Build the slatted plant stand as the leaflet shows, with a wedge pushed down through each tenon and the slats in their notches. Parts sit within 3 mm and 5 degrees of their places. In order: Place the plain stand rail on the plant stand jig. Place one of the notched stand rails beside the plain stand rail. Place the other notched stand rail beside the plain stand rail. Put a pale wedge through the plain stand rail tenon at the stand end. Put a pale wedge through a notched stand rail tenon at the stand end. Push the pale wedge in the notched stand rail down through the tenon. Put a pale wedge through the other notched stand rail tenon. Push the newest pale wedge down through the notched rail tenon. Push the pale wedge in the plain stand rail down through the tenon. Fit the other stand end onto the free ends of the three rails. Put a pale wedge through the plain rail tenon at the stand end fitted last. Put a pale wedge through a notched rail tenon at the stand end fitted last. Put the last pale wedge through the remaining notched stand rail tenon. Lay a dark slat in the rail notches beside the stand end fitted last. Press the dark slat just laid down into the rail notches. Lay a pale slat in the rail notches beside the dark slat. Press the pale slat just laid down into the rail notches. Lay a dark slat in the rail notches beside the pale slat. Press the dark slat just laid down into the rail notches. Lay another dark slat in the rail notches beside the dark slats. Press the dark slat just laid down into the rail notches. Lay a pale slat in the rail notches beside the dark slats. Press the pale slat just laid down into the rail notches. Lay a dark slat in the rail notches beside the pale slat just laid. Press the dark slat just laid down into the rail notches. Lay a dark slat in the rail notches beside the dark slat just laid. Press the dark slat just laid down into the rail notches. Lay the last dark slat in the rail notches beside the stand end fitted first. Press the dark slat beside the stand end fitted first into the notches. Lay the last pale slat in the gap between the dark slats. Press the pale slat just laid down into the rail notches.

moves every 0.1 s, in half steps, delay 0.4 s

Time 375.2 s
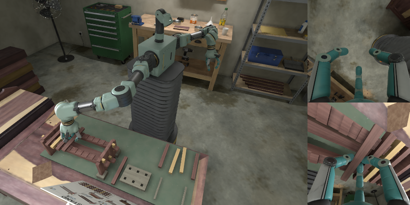C542 R389700396485599506407484534018t500478647i509510643m490510643e463632412 L620670554519597482437498422059t500537646i533481647m467481647e626625631

Ri503501500m497501500
Ri501500500m499500500
hold
R499494503
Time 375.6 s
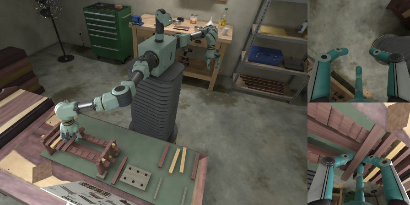C542 R389700396486599506407484534025t500474646i512512643m487512643e463632412 L620670554519597482437498422059t500537646i533481647m467481647e626625631

R502480504498500501500
R507466506496500500500t500497500i505501501m496501501
R514460518486500497500i508502502m493501502
R522466536474498496500i508502503m492501503
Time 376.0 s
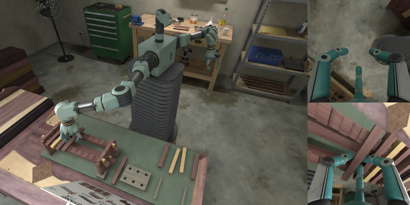C542 R389700396486599506407484534027t500474647i514513643m485513643e463632412 L620670554519597482437498422059t500537646i533481647m467481647e626625631

R532474558457496492500i506501502m494501502
R539482575447496492500i504500501
R541484580442494492500m498501501
R538490577445496493500
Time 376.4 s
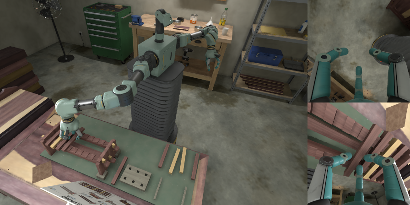C542 R391695398487599500407488535036t500471647i521514645m479513645e467629412 L620670554519597482437498422059t500537646i533481647m467481647e626625631

R529504557458496494500
R518520536472498497500m499500500
R506526513486498497500
R500524500
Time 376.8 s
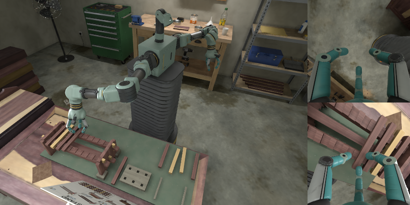C542 R397692409491595469406502534041t500471647i524514646m476515647e469622412 L620670554519597482437498422059t500537646i533481647m467481647e626625631

R494514492
R494506485
R492500486
R493496488
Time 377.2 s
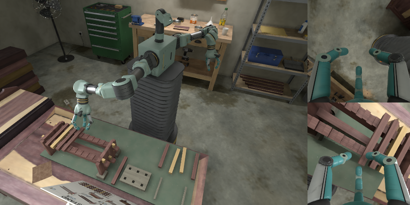C542 R400696413493590457406508532041t500471647i524514646m475515647e465622413 L620670554519597482437498422059t500537646i533481647m467481647e626625631

R494496492
Rm501500500
hold
Rm504501499
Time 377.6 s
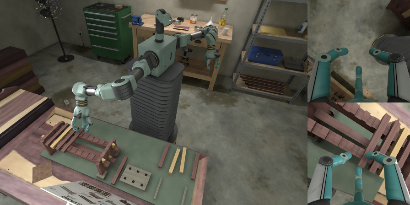C542 R399697410493590457406508532042t500471647i524514646m474514647e465622413 L620670554519597482437498422059t500537646i533481647m467481647e626625631

hold
Rm505501499
hold
Rm506501499
hold
Rm507501499
hold
R500496504i501500500
R504490514m508501499
R512482519
R522472515502500499500
R542468502504500498500m500499500e551484491
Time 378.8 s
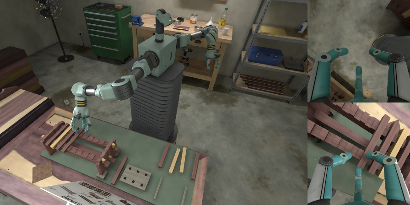C542 R398697410493590458406508532043t500471647i524514646m472514647e465622413 L621670554519597482437498422059t500537646i533481647m467481647e626625631

R573470488507500497500m496499500e578484488
R606476478509500496500
R637480469511500495500m496500500
R657482465513502494500
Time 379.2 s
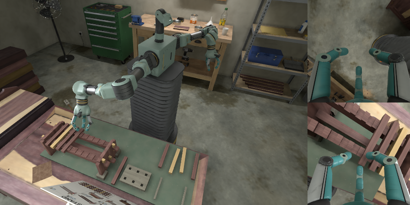C542 R401694411493590458406508532040t500471647i525514646m480516646e468620413 L620670554519597482437498422059t500537646i533481647m467481647e626625631

R665482464514502492500
R670484464514502492500e680480529
R668486465514500492500e672488541
R668490465515500494500
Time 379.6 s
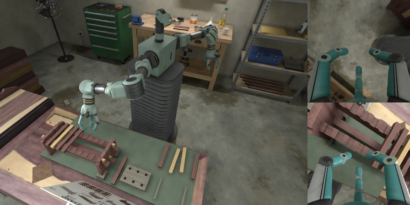C542 R418691408495593462406508533042t500471647i525514646m475515646e489616411 L620670554519597482437498422059t500537646i533481647m467481647e626625631

R668492465517500493500
R670496464516502491500
R669500462514502492500
R666508461514502492500
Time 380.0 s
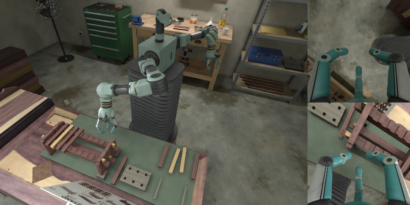C542 R446688401498595470407509535042t500471647i525514646m474515646e517613417 L621670554519597482437498422059t500537646i533481647m467481647e626625631

R664520462515500494500
R661536464515500494500e586524563
R657554465512502493500
R651572466512502493500
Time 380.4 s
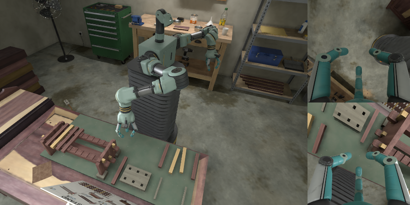C542 R475688395502598478407510536042t500471647i525514646m474515646e539611429 L621670554519597482437498422059t500537646i533481647m467481647e626625631

R644584466512502493500
R639592469510500493500
R631592470510500493500
R615586474508500494500
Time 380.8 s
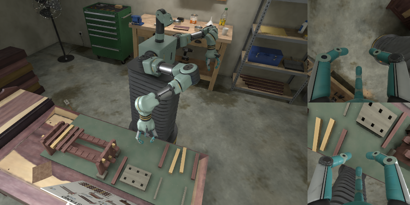C542 R502695389505599486408510538042t500471647i525514646m474515646e552616439 L621670554519597482437498422059t500537646i533481647m467481647e626625631

R589574479507502495500
R560558487
R532542493
R512526497
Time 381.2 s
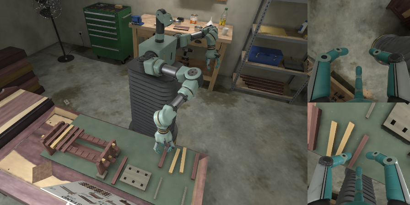C542 R525710384508599493408510539042t500471647i525514646m474515646e557625441 L621670554519597482437498422059t500537646i533481647m467481647e626625631

R503514501
hold
hold
hold
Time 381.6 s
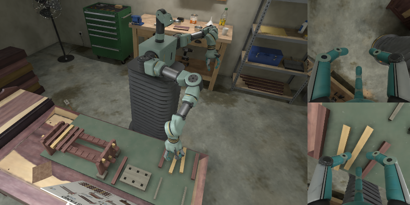C542 R535720382509599495409510540042t500471647i525514646m474515646e558631441 L621670554519597482437498422059t500537646i533481647m467481647e626625631

R496510495502498499500
R496526491
R495538489
R498542490500498500500
R498534494500498500500
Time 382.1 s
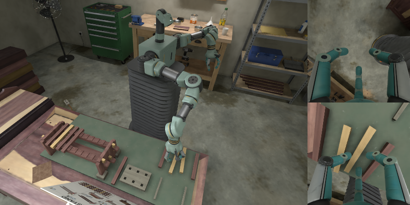C542 R535722382509599495409511540042t500471647i525514646m474515646e557632441 L621670554519597482437498422059t500537646i533481647m467481647e626625631

R497526499
R499514503
hold
hold
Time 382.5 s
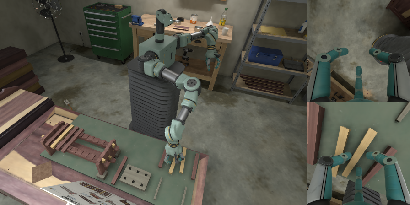C542 R535728380510599496408510539042t500471647i525514646m474515646e556638439 L621670554519597482437498422059t500537646i533481647m467481647e626625631

Rt500504500i497499500m503499500
Rt500512500i490495500m509495500
Rt500512500i490495500m509495500
Rt500505500i491495500m509494500
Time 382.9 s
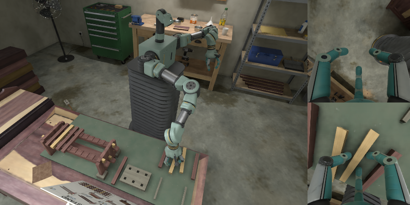C542 R535731380510599496408510538042t500471647i525514646m474515646e555639439 L621670554519597482437498422059t500537646i533481647m467481647e626625631

Rt500499499i496496500m498500500
Rt500505498i498497498m501498499
Rt500510497i495495496m506496497
Rt500513495i490493494m512493494
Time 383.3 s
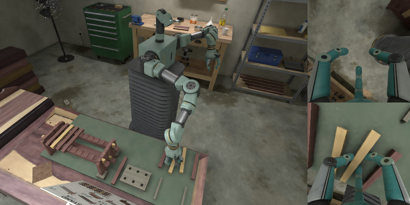C542 R535731380510599496408510538027t500479648i518512647m481512647e555639439 L621670554519597482437498422059t500537646i533481647m467481647e626625631

Rt500513495i489491494m512492494
Ri492491495m507492496
Ri497491497m502492498
Rm500492499
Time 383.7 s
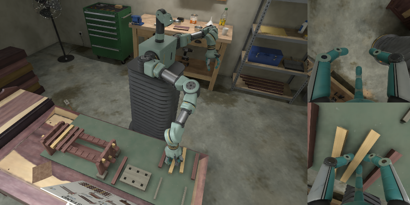C542 R535731380510599496408510538023t500479647i514511646m484511646e555639439 L621670554519597482437498422059t500537646i533481647m467481647e626625631

hold
Ri496493497m504493497
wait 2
R496478502
R492456501
R470426502501500502500
R445408504
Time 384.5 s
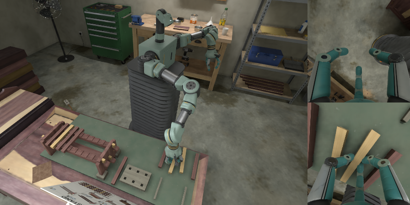C542 R535731380510599496408510538017t500479647i509510644m490510644e555639439 L621670554519597482437498422059t500537646i533481647m467481647e626625631

R412394507502500504500
R389388511502500506500
R375384513503500507500
R368386513503498507500
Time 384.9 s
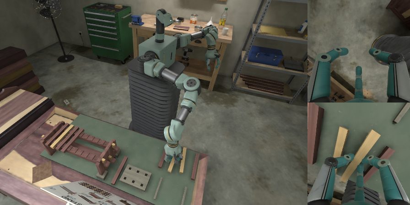C542 R532722380509600496408510538017t500479647i509511644m490510644e555633439 L621670554519597482437498422059t500537646i533481647m467481647e626625631

R364392513503498507500
R358402513503498507500
R349418513503500507500
R341436514503500507500
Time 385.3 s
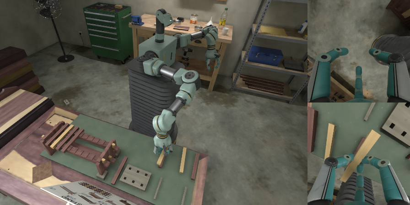C542 R513703382506600497408506538016t500480647i509511644m490510644e550620435 L621670554519597482437498422059t500537646i533481647m467481647e626625631

R334458515504500509500
R330474514504498509500
R330488514504498509500
R328494515504498509500
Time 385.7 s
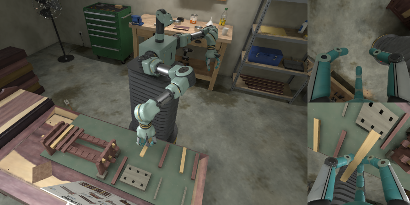C542 R488689384502600499407502538016t500480647i509511644m490510644e538612428 L621670554519597482437498422059t500537646i533481647m467481647e626625631

R328498515504498509500
R326500516504498509500
R329504517502500510500
R329506517502500510500
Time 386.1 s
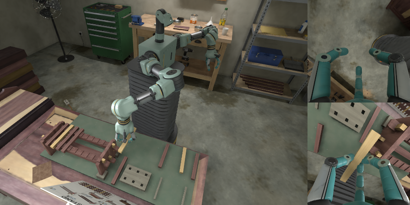C542 R460686386497600501407497537016t500480647i509511644m490510644e521613419 L620670554519597482437498422059t500537646i533481647m467481647e626625631

R329510517502500510500
R331510516502498510500
R341512516501498508500
R358514515501498508500
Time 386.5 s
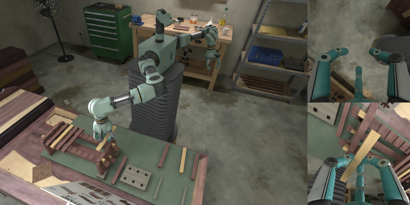C542 R432687388492600504407491536016t500480647i509511644m490510644e500618412 L620670554519597482437498422059t500537646i533481647m467481647e626625631

R394524511
R430532509
R465534504499500503500
R485528504
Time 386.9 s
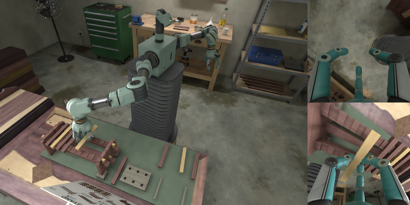C542 R405689390488599505407487535016t500480647i509511644m490510644e477623411 L620670554519597482437498422059t500537646i533481647m467481647e626625631

R496518502
hold
hold
hold
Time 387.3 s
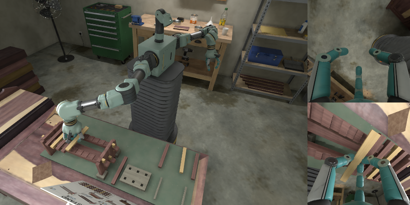C542 R396695391486599506407485535016t500480647i509511644m490510644e469627411 L620670554519597482437498422059t500537646i533481647m467481647e626625631

hold
hold
hold
hold
hold
